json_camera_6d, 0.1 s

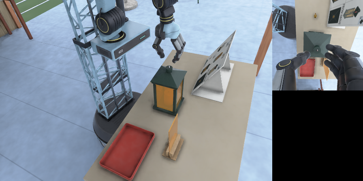R 166 -179 1006, 17 73 66, 89 17 -42, 48, tips 0 -37 176, 30 34 178, 0 34 178, -30 35 178. Camera 927, -10 -73 -68
{"arm": {"position": [0.166, -0.179, 1.006], "rotation": [0.416, -0.658, 0.628, 0.894, 0.168, -0.416], "gripper": 0.048, "thumb": [0.000, -0.037, 0.176], "index": [0.030, 0.034, 0.178], "middle": [0.000, 0.034, 0.178], "ring": [-0.030, 0.035, 0.178]}}

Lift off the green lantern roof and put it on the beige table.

{"arm": {"position": [0.164, -0.163, 1.009], "rotation": [0.462, -0.643, 0.611, 0.871, 0.199, -0.449], "gripper": 0.047, "thumb": [0.000, -0.037, 0.176], "index": [0.030, 0.034, 0.178], "middle": [0.000, 0.034, 0.178], "ring": [-0.030, 0.035, 0.178]}}
